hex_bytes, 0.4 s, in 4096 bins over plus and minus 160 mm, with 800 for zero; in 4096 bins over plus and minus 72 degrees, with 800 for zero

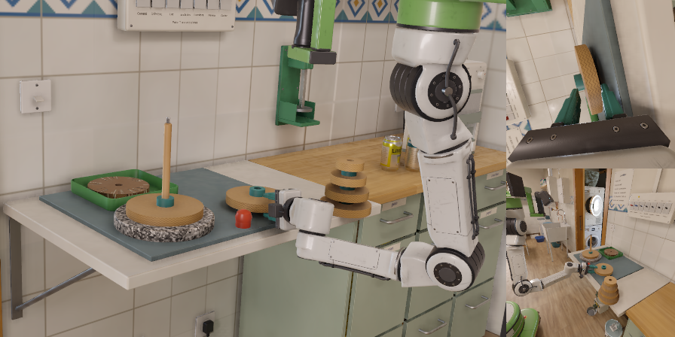R 80 542 1660, -42 21 88, 9 98 -19, 39. Base. Camera 586, 2 26 97, 100 -7 0

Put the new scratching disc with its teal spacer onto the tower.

8097A681287A80B801933800800800
